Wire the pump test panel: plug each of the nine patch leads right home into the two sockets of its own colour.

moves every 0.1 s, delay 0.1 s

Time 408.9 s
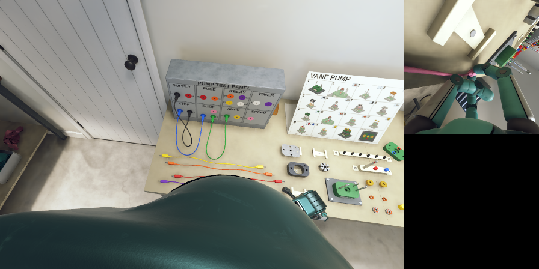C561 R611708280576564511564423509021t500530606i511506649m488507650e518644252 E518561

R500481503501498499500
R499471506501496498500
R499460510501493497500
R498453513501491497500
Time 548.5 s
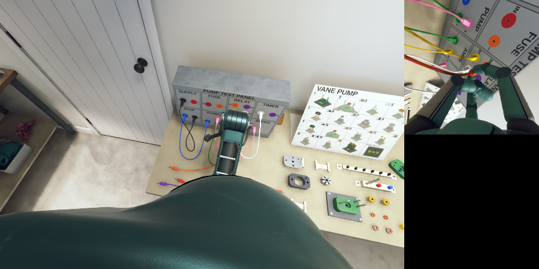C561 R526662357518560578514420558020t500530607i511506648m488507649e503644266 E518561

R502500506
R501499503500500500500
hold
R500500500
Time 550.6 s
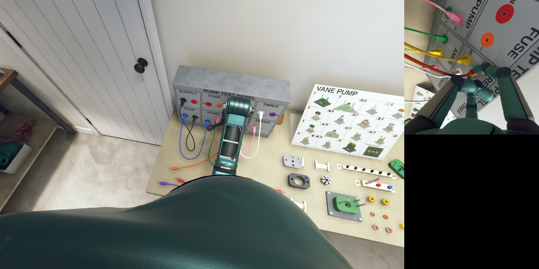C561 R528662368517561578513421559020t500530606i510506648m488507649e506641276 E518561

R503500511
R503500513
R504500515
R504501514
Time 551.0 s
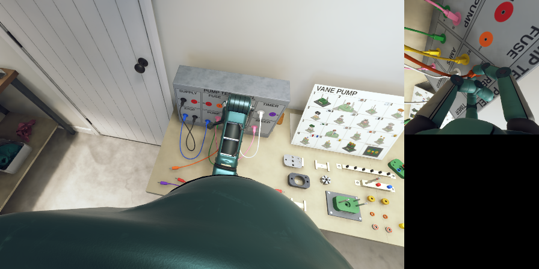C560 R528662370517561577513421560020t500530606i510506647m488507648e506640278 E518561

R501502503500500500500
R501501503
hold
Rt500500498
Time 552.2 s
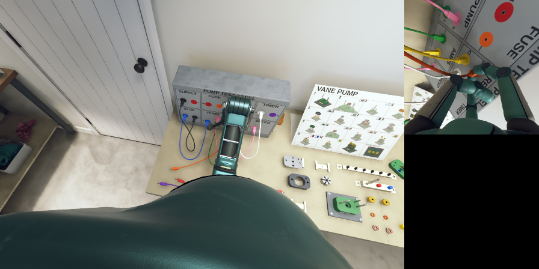C561 R528661368517560578513420559021t500530605i510506648m488507649e506641275 E518561

Rt500500502i500500497m501499497
Rt500499500i509505498m491505498
hold
Rt500500499i509505498m491505498
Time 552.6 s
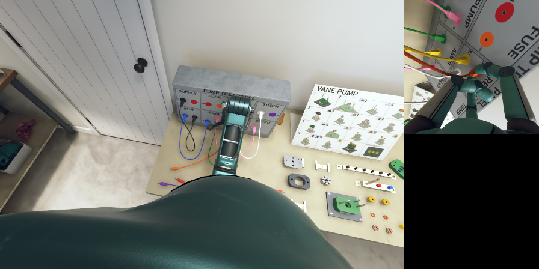C561 R528662368517561578513420559026t500529605i514508646m484509647e506641275 E518561

Ri508505503m494503503
Ri503502504m499500504
R500500500t500500501i498499504m503498503
Rt500500502i497498503m503498503
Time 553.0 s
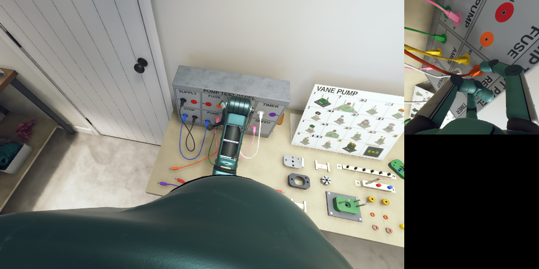C561 R528661368517561578513420559038t500529605i523513649m477513650e506641275 E518561

Ri499499503
hold
Rm500500501
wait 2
R500498497
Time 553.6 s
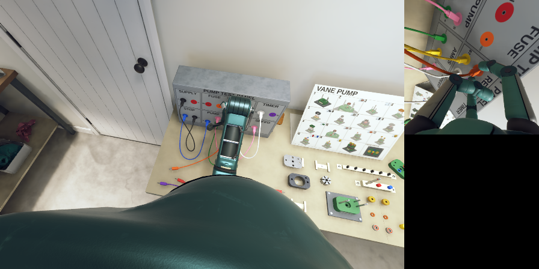C561 R528661367517561578513420559035t500529607i521512652m479512652e506641275 E518561

R499496492
R498498484501498499500
R497503477502495499500
R497511468504491500500
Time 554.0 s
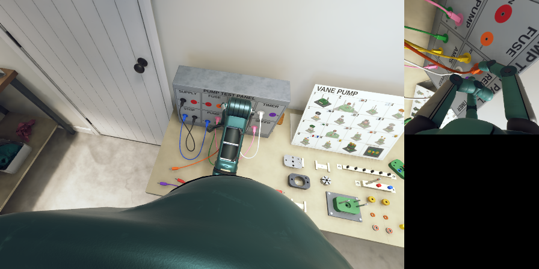C561 R527661364516560578512420559035t500529607i521512652m479512652e505642272 E518561

R497519461505488500500
R496527458506485500500
R493531460506483500500
R488530465505482500500
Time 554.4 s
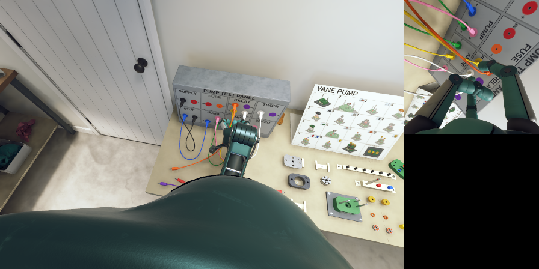C561 R525668350504555584503416555035t500529607i521512652m479512652e502646254 E518561

R482526471503481500500
R477522478501480500500
R473518483500480500500
R470517486499480500500
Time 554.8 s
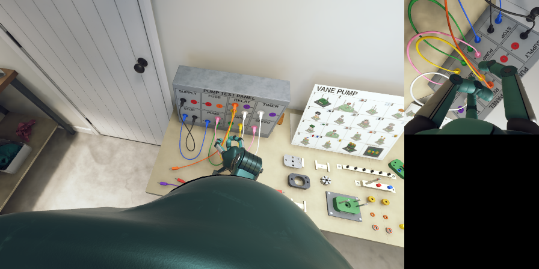C561 R518678337481551584489414549035t500529607i521512652m479512652e496647241 E518561

R468517487499480499500
R467516489499480499500
R466516491499480499500
R466516494499481500500
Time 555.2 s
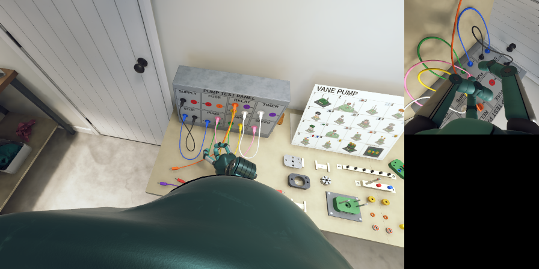C561 R504685332458552575474414545035t500529607i521512652m479512652e494647238 E518561

R466517494499481500500
R467516495499480499500
R468515495498480498500
R471514496498481498500
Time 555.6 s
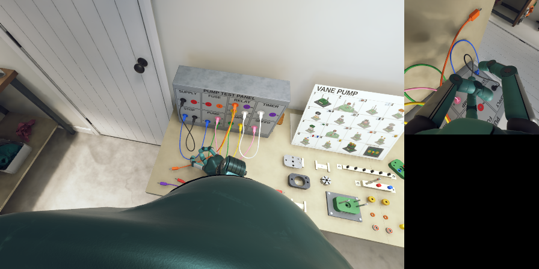C561 R489692329440553560462415537035t500529607i521512652m479512652e496647239 E518561

R474514496498481497500
R477513496498481496500
R478512496497481495500
R478512497498481495500
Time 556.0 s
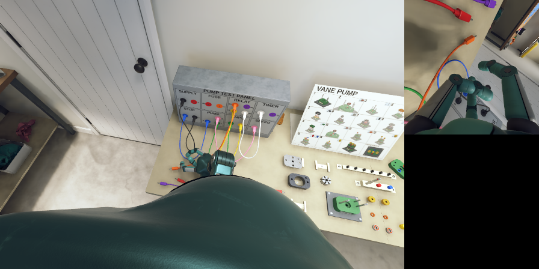C561 R478698327428557540449418527035t500529607i521512652m479512652e497647244 E518561

R480512497498482496500
R483512497499485497500
R487512498499489497500
R491511499500493498500
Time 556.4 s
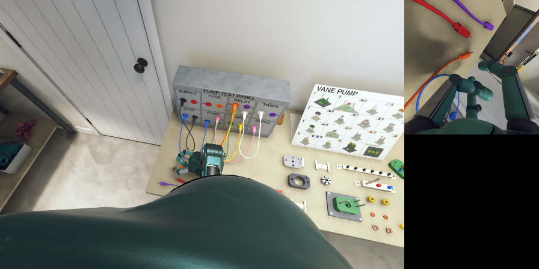C561 R469703325424562519439422515035t500529607i521512652m479512652e498647251 E518561

R495508500500496499500
R499506500
R500504500
hold
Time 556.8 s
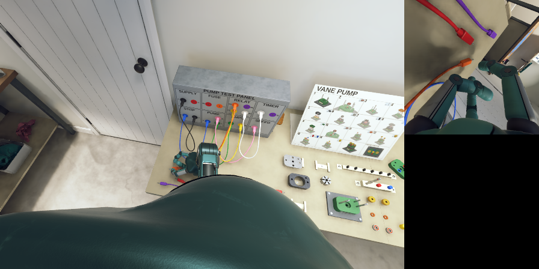C561 R467707324424564514437423511035t500529607i521512652m479512652e498646253 E518561

hold
R500500500
hold
hold
R501502500
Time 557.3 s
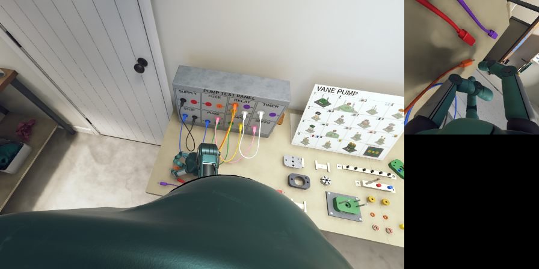C561 R467708325424564514437423511035t500529607i521512652m479512652e498646253 E518561

R501505500
R501509501500501499500
R500511501
R500512501
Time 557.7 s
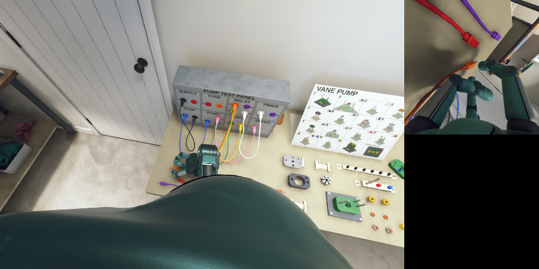C561 R467710325425564514437424512035t500529607i521512652m479512652e498646254 E518561

R500511500
R500508500
R500505500499500500500
hold
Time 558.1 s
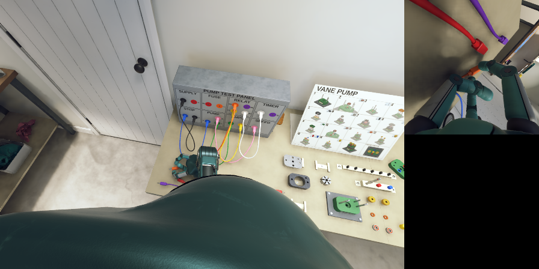C561 R467714325425565514437424512035t500529607i521512652m479512652e498646255 E518561

R501501500
hold
hold
Ri491495500m509495500
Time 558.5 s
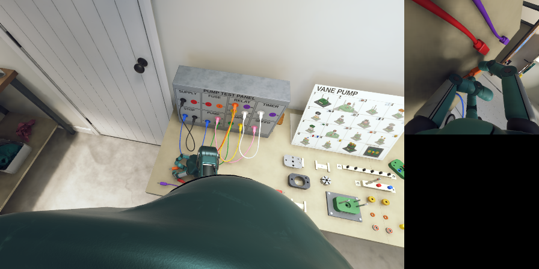C561 R467715325425565514437424512035t500529607i521512652m479512652e498646255 E518561

Ri483490492m517490492
Ri482489490m518489490
Ri482490489m518490489
Ri483490488m517490488
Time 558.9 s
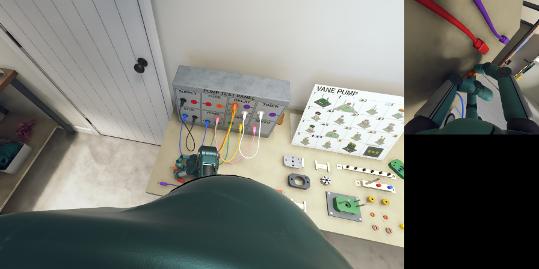C561 R467715325425565514437424512021t500529607i512507650m488507649e498646256 E518561

Rm517490488
hold
Rt500500498
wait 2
R500497499500501500500
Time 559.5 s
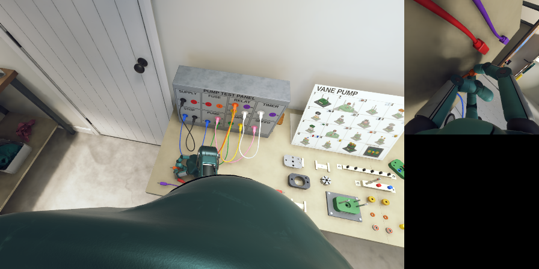C561 R467715325425565514437424512020t500529605i512507649m489506649e498646256 E518561

R501493499
R505487500500504500500
R510482500500507500500
R516479499501512500500
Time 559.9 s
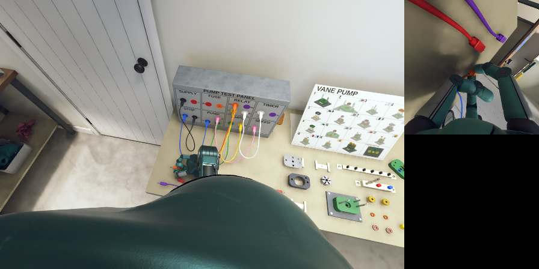C561 R468712325425565516437424514020t500529605i512507649m489506649e498646254 E518561

R520478498501515501500
R524479497500518501500
R525480497500519501500
R526480497500520500500
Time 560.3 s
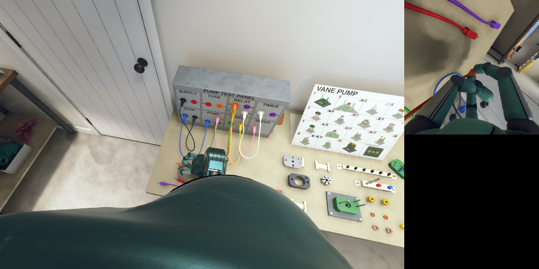C561 R476703324430564531441423526020t500529605i512507649m489506648e498647246 E518561

R525480498500520500500
R525480499500520500500
R524480499500519501500
R523480499500519501500
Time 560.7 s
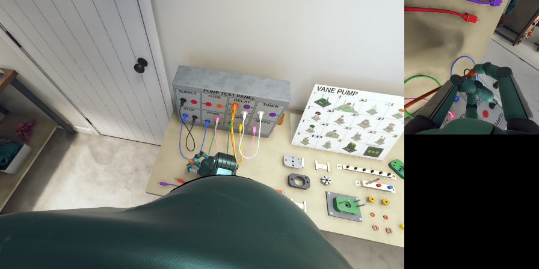C561 R487695324442564550451423541020t500529605i512507649m489506648e496647238 E518561

R522479500501520500500
R520478500501520500500
R518477501500520500500
R517477503500520500500
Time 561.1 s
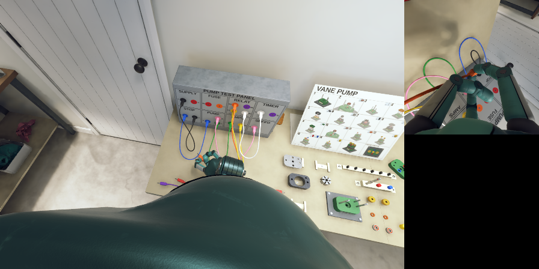C561 R497686324457563565465423553020t500529605i512507649m489506648e494646234 E518561

R517477506501519500500
R518478512501519501500
R520479519501518500500
R521482529500518500500
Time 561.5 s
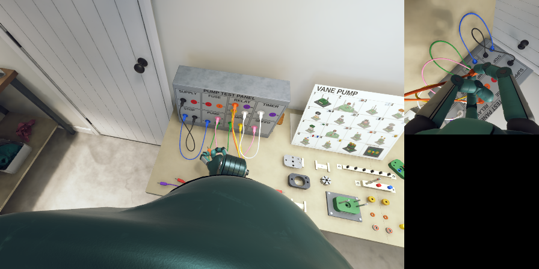C561 R505676327477563574481422560020t500529605i512507649m489506648e494647235 E518561

R521483538500518500500
R515486545500518500500
R507490547500517500500
R497494546500517500500
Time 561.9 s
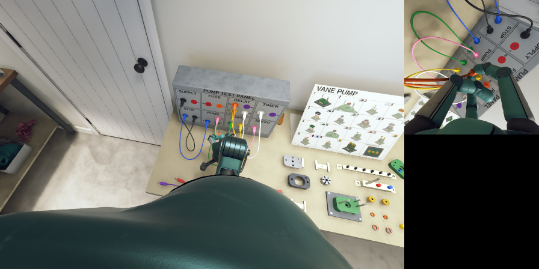C561 R513669341497563578497422562020t500529605i512507649m489506648e499647249 E518561

R491496543501516500500
R489497536501512500500
R491498527500508500500
R496499518500505500500
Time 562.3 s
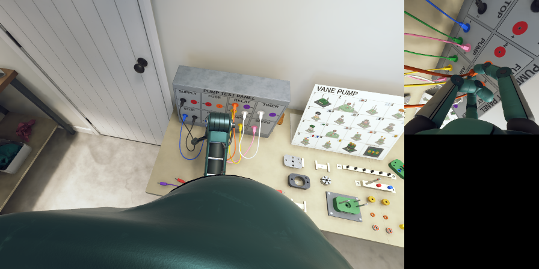C561 R512668358514562577511422561020t500529605i512507649m489506648e500644265 E518561

R500500511
R502500506
R501499504
hold
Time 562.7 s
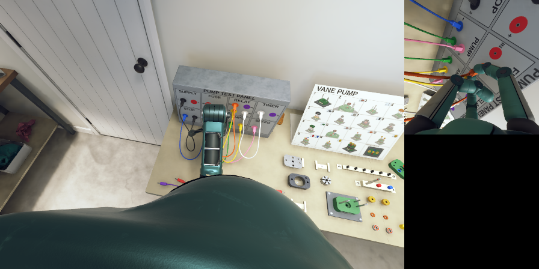C561 R511667364517562576514422561020t500529605i512507649m489506648e499643270 E518561

hold
hold
hold
hold
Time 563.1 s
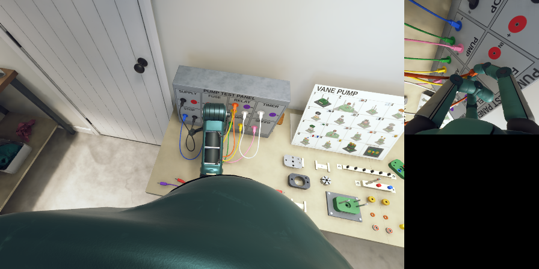C561 R511667365517562576513422561020t500529605i512507649m489506648e499643271 E518561

hold
hold
hold
hold
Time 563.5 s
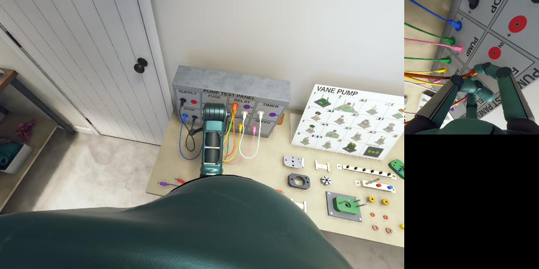C561 R511667365517562576513422561020t500529605i512507649m489506648e499643271 E518561

hold
hold
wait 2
R501500501
R502501503501500500500
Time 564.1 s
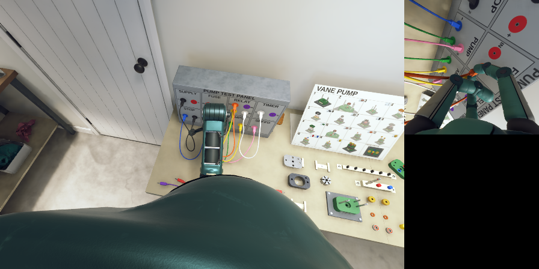C561 R511667365517562576513422561020t500529605i512507649m489506648e499643271 E518561

R502501504
R501501503
R501500504
R501500505
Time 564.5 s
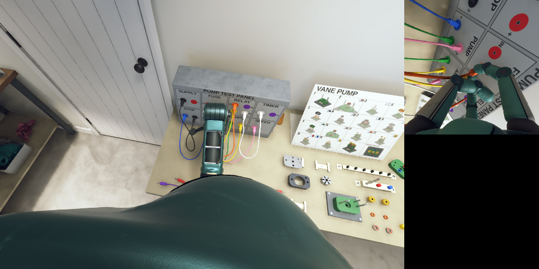C561 R512668366517562577513421560020t500529605i512507649m489506648e500643271 E518561

R501499506
R501499506
R501500506
R502500506
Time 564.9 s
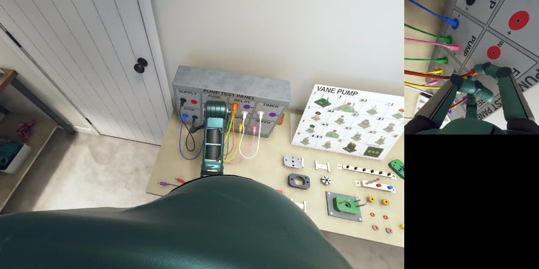C561 R512667368517562577513421560020t500529605i512507649m489506648e500642273 E518561

R502500507
R502500508
R502500509
R502500509
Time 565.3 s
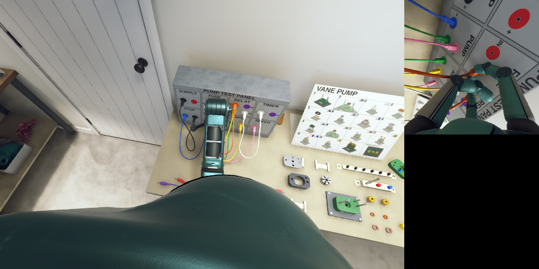C561 R513668370517562577513421560020t500529605i512507649m490506648e500641275 E518561

R503500511
R503500512
R503500513
R503500513
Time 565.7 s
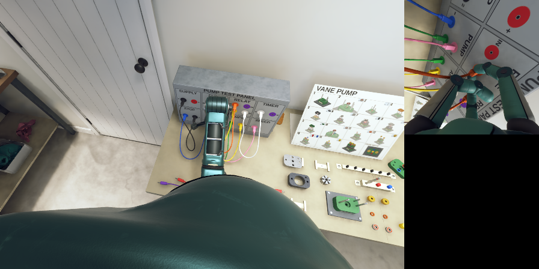C560 R513668373517562577513421560020t500529605i512507649m490506648e501640278 E518561

R504500515
R504500517t500500502
R501503504500500500500
R501501504
